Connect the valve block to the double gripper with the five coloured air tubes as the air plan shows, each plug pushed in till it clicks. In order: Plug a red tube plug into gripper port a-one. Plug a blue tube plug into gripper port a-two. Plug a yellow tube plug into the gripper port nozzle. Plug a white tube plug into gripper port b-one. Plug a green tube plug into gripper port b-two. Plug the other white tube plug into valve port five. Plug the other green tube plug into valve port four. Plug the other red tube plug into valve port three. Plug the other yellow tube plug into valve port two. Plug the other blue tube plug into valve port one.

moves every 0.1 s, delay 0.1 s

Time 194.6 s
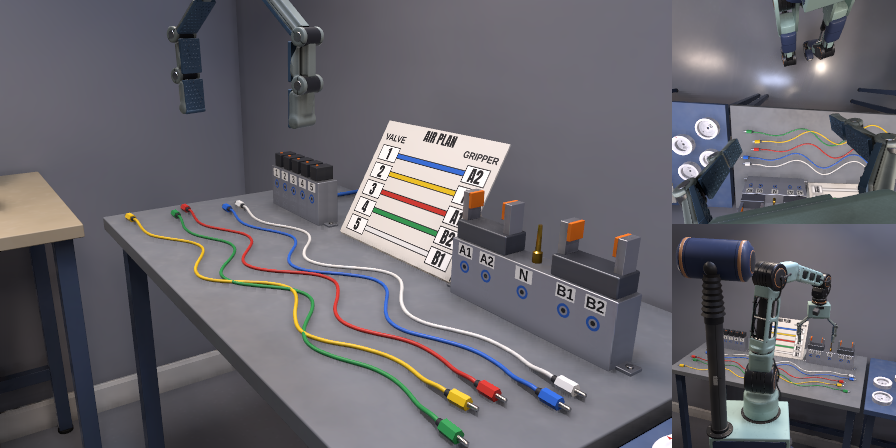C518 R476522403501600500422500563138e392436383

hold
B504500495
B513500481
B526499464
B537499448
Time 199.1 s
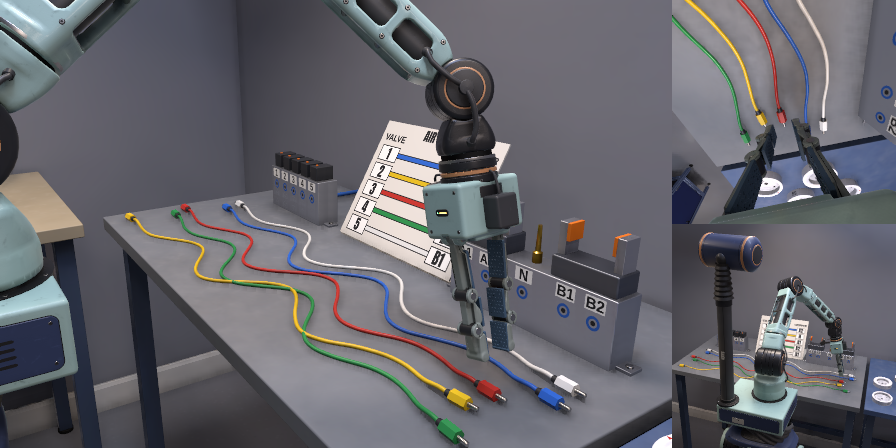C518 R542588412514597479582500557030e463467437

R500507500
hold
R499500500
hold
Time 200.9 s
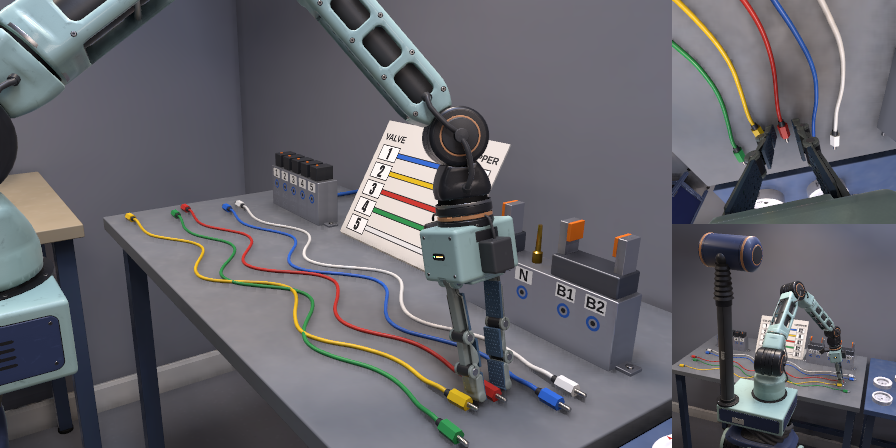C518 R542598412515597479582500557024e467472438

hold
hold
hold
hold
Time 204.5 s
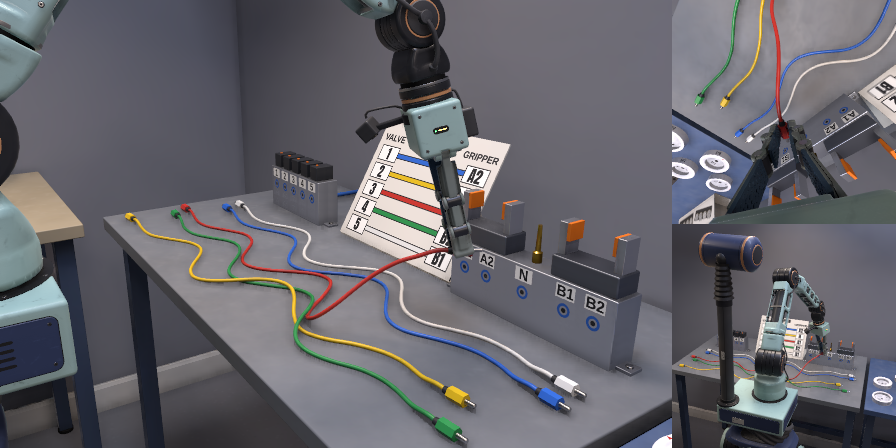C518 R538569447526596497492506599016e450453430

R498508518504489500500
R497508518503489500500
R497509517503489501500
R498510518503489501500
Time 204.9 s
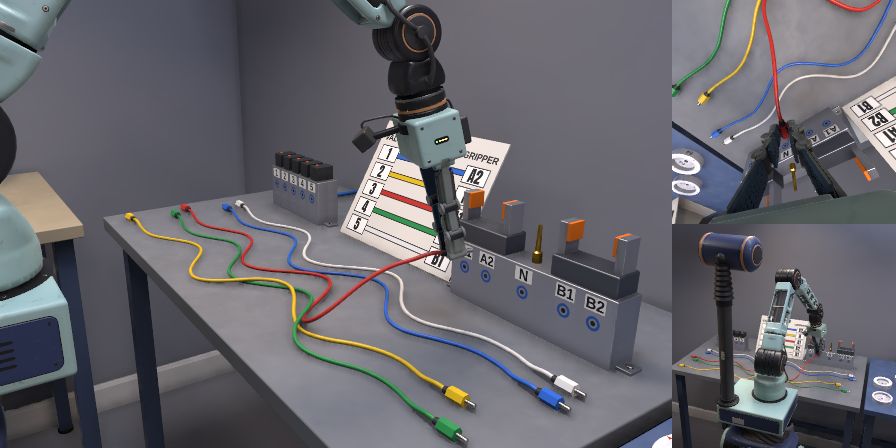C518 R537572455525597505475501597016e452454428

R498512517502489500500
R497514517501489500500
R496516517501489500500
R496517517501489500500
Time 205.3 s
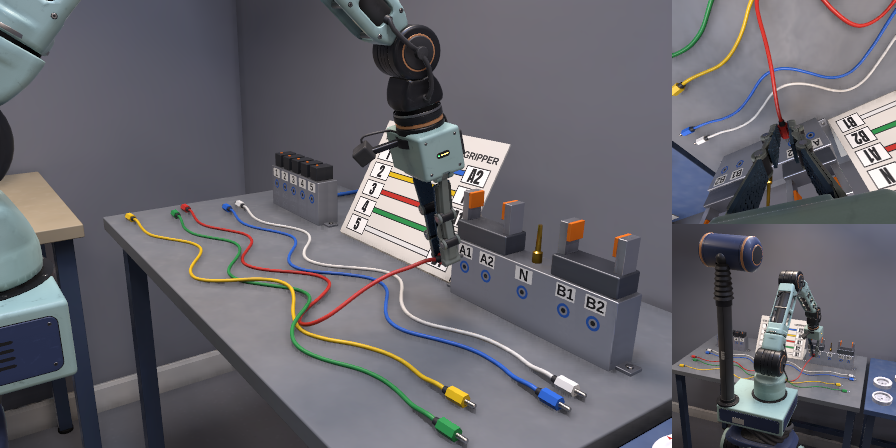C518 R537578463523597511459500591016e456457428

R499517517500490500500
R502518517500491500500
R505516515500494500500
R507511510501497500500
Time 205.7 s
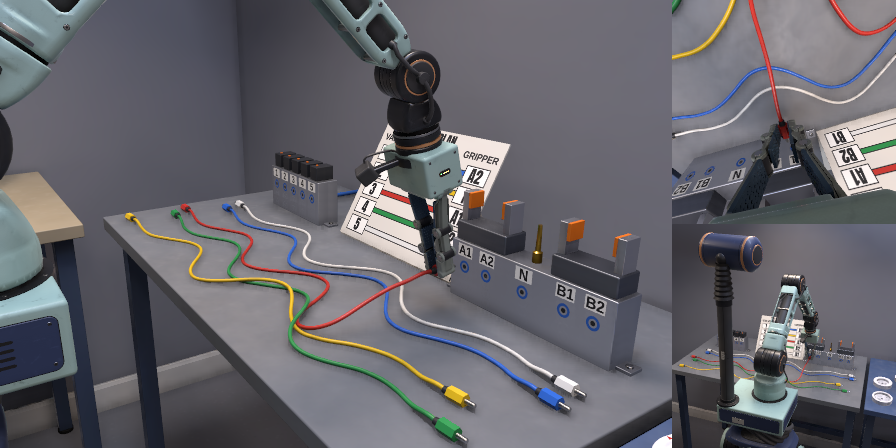C518 R537586469522597513448500585016e462462431

R506505506
R503502502
hold
hold
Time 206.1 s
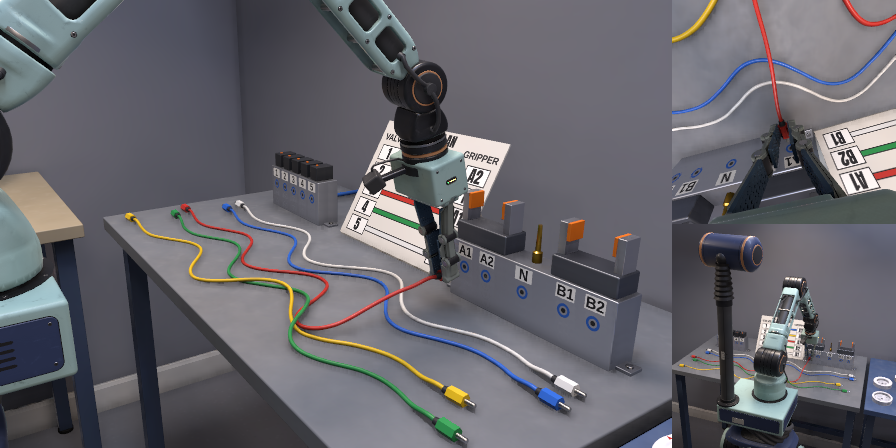C518 R539587471522597515447499585016e463464431

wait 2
R501499501499499500500
R503498503
R504498503
R505499503
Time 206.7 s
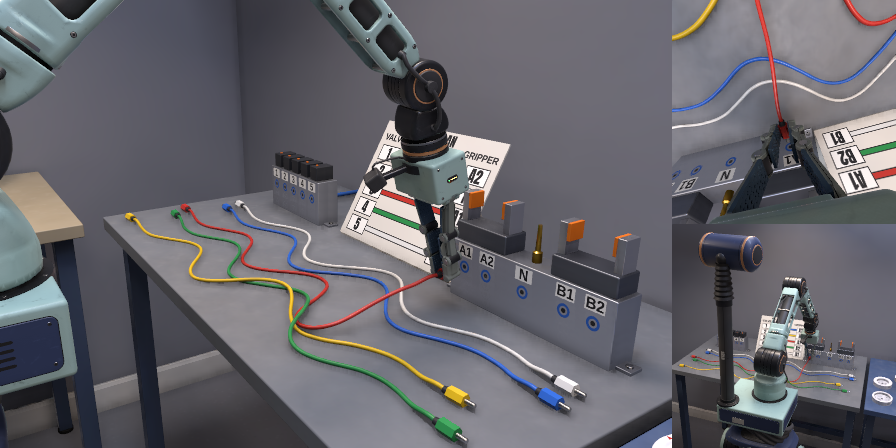C518 R540587472521597514447500585016e464464432

R505499503
R504500503
R505500504
R506500505
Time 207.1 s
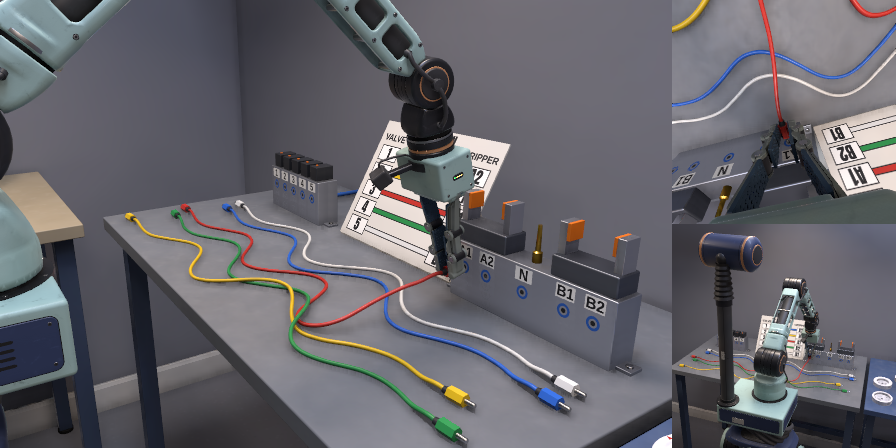C518 R542586473521597514447500585016e465466432

R505500503
hold
hold
R505500502
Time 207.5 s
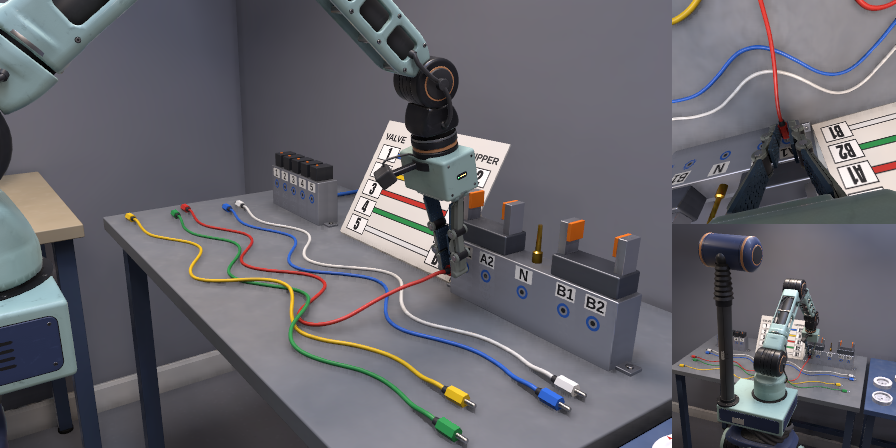C518 R543586474521597514446499584016e465467433

R509500504500500499500
R510500505
R510500505
R511500506
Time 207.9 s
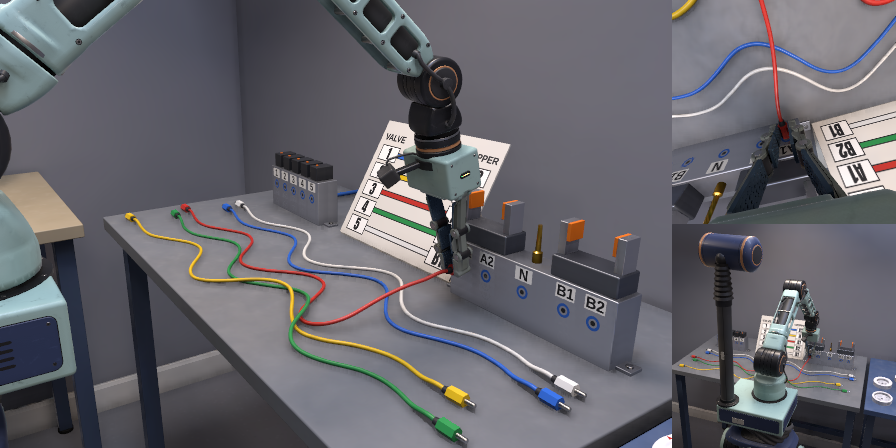C518 R544586475520597513446500584016e467468434

R512500506
hold
R508500504
R503500500
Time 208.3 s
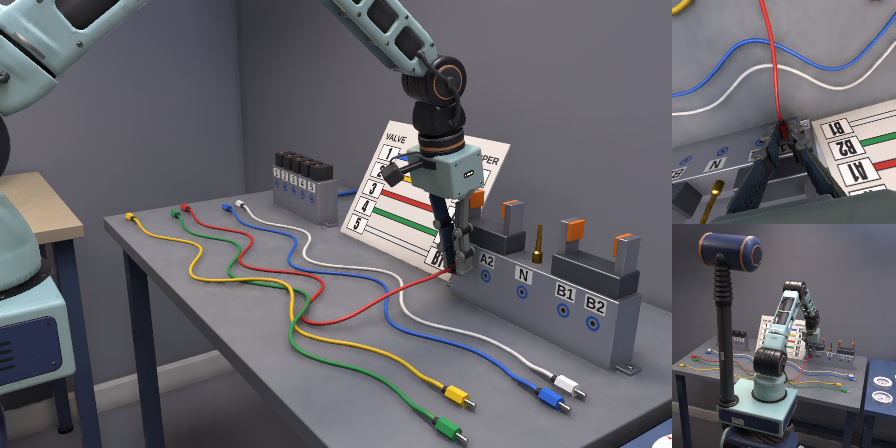C518 R545586475520597513446500584016e467469434

R498500497
R497500496
R497499497
R497499497
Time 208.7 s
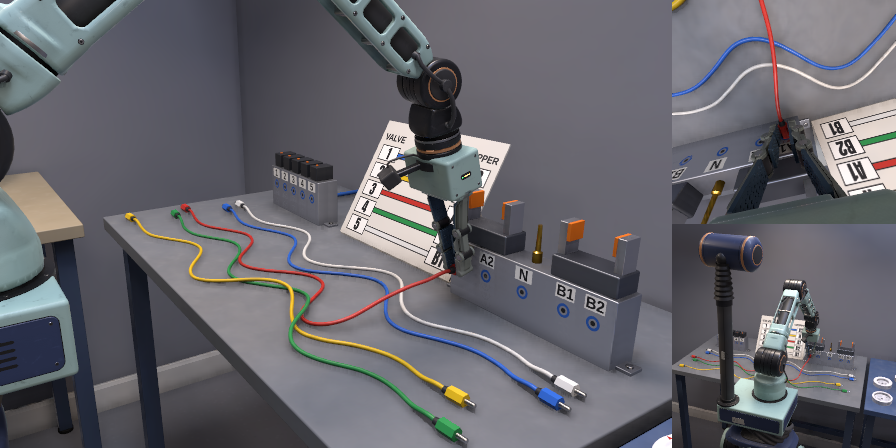C518 R545587475522596514446500584016e466467433

hold
R499499499500500500500
hold
hold
R499499499
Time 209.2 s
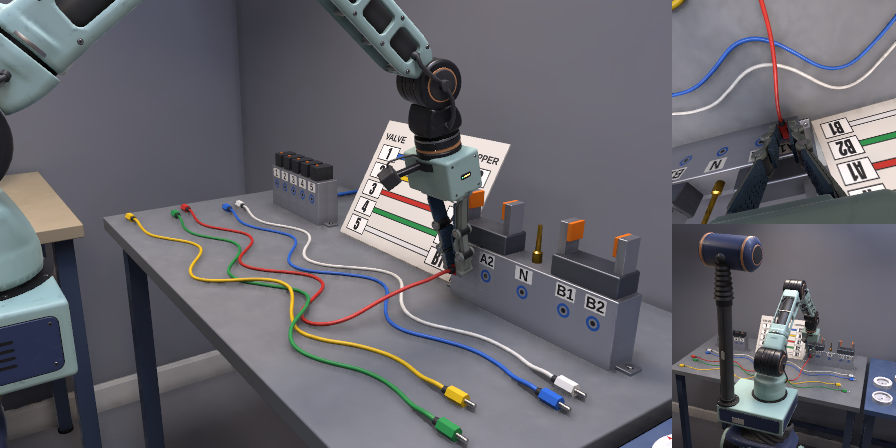C518 R545587475522596515446500584016e466467433

R500500500
hold
hold
hold
R500500500500500500514
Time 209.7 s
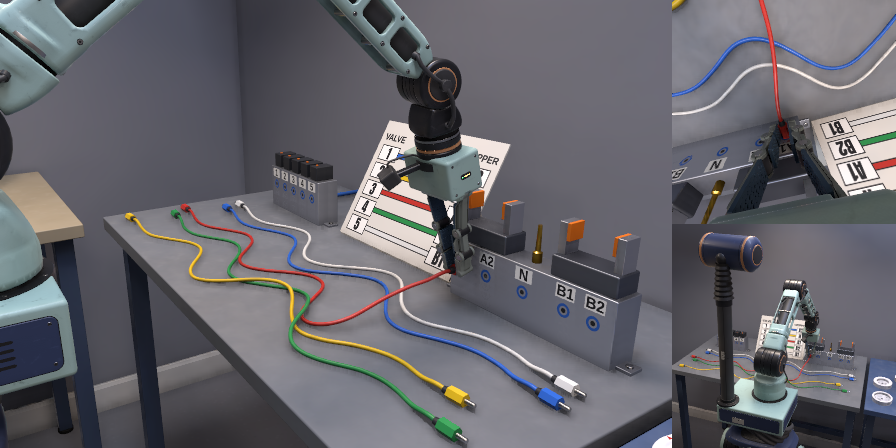C518 R545587475522596514446500584016e466468433

hold
hold
hold
hold
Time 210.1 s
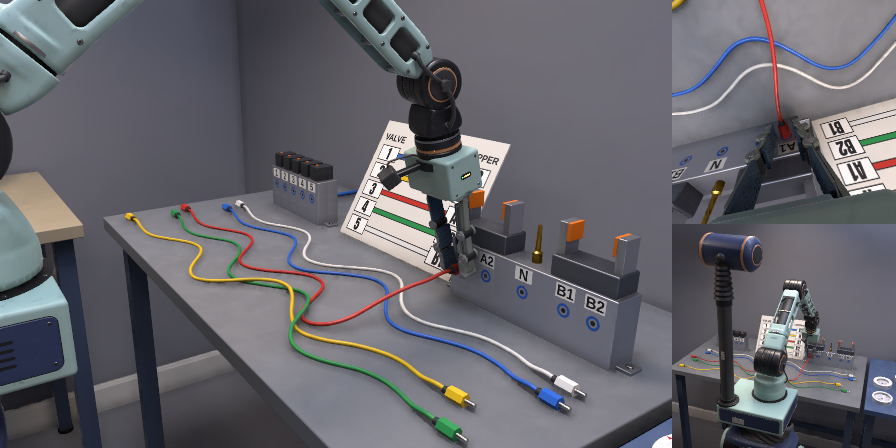C518 R545587475522596514446500584030e466468433

hold
R498494498
R496487494500501501500
R496481488500505501500
R497480482499509500500
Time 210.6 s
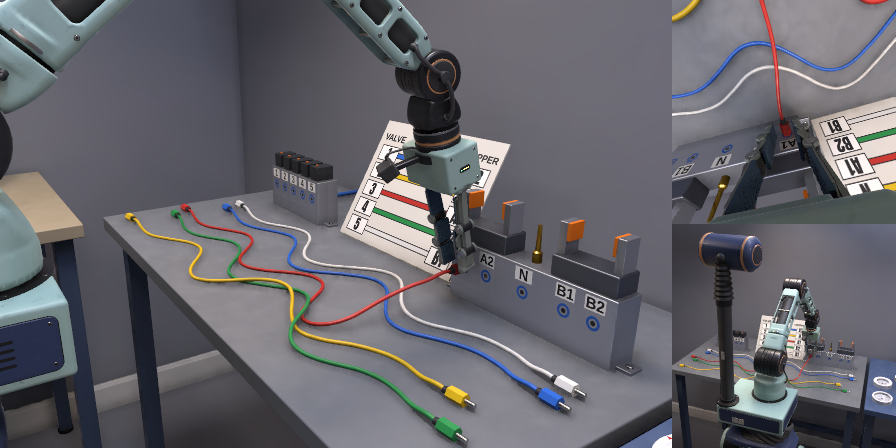C518 R544582473522597514449499586030e464464432

R499483477499514500500
R501488472500517500500
R503491468500519500500
R504493468500519501500
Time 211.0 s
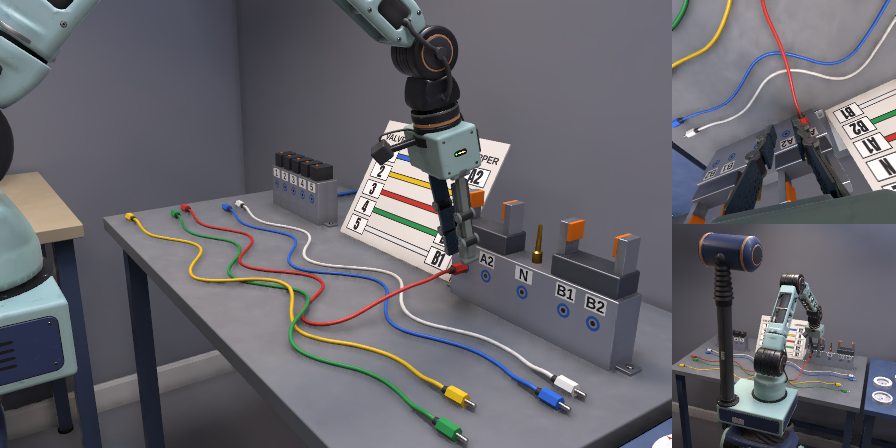C518 R544576461525597508471500596030e458459430

R505495470499519501500
R507499470499519500500
R508500471499519500500
R509500471500519500500
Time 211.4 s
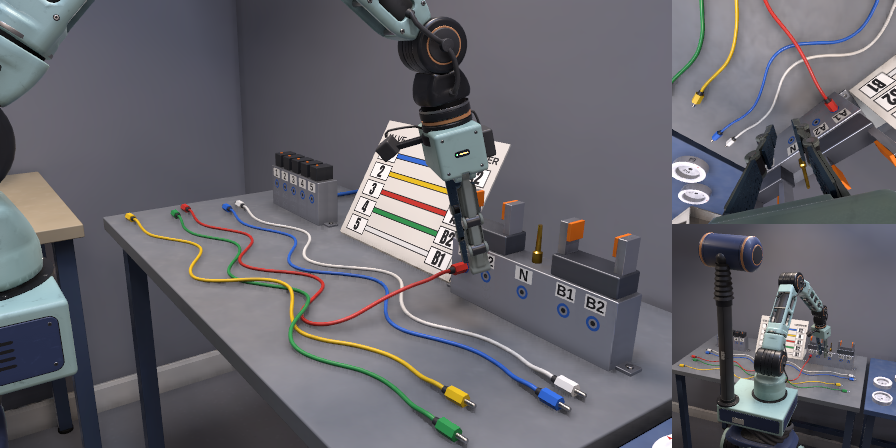C518 R546575448526597501499500600030e457458430

R510501471500519500500
R510501471499519500500
R510501471499519500500
R510501471500519500500
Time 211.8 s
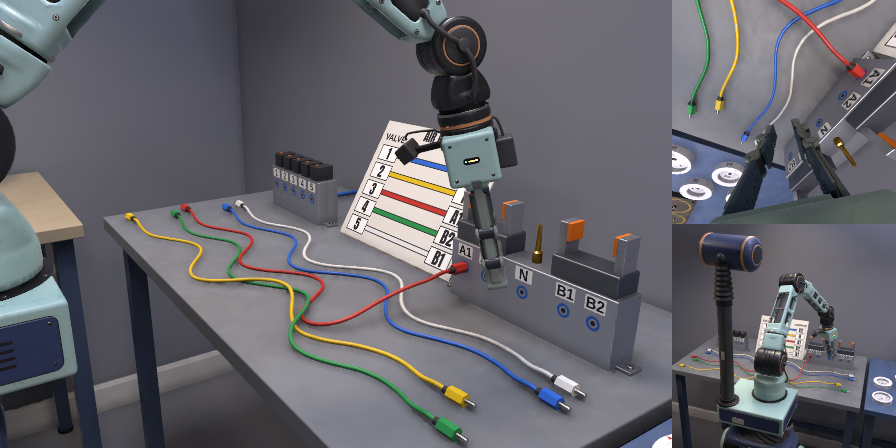C518 R550575435524597493527500596030e459460431

R510501471500519500500
R509501471499518500500
R509501472499518500500
R509501471499519500500
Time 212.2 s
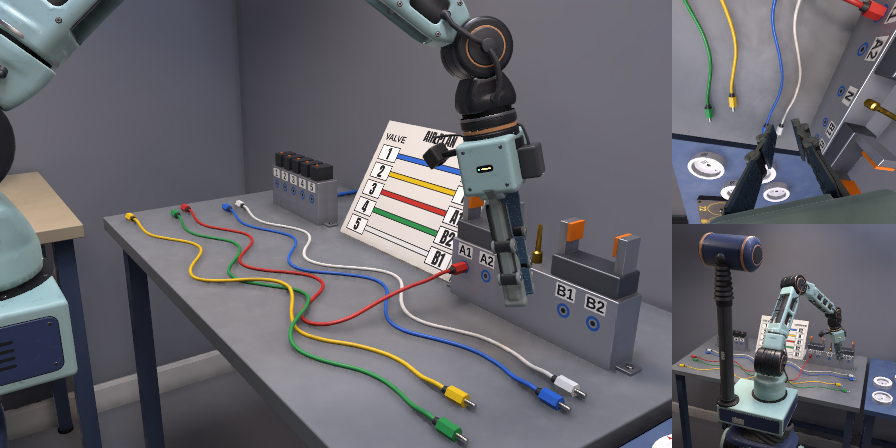C518 R554575423521597487553500585030e463463431

R510502472500519500500
R509504473500518500500
R508509476500517499500
R506515481499516499500
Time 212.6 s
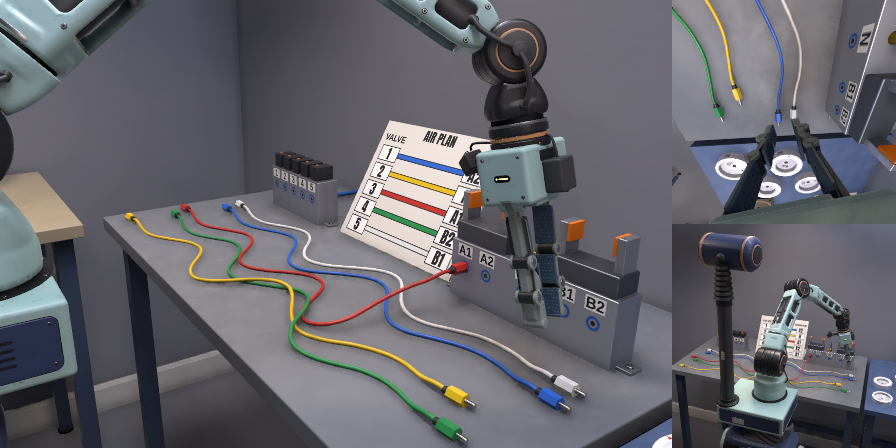C518 R558577411517597482574500567030e468468431

R503524487499514500500
R502529493500510500500
R501525497500507500500
R500517500500504500500
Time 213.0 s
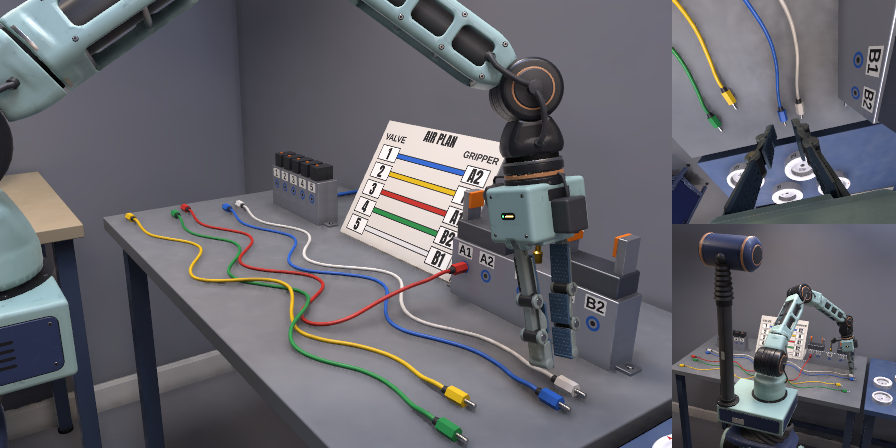C518 R559588407513597479584500554030e474476433

hold
R500502500
R500500500
hold
R500501500
